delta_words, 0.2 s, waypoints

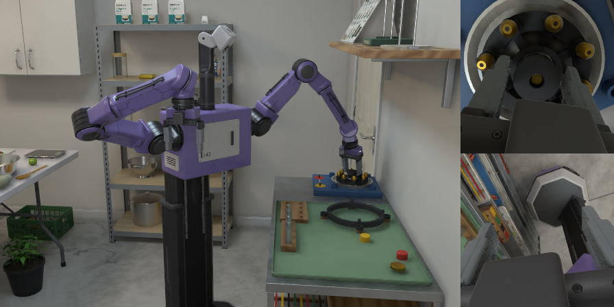R -144 347 1409, 0 100 0, -96 0 28, 94. L 560 616 2048, 19 97 18, 68 0 -73, 60. Base. Camera 705, 0 25 97, 100 0 0

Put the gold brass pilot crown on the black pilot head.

R right 0 L up 5 tipaway 0
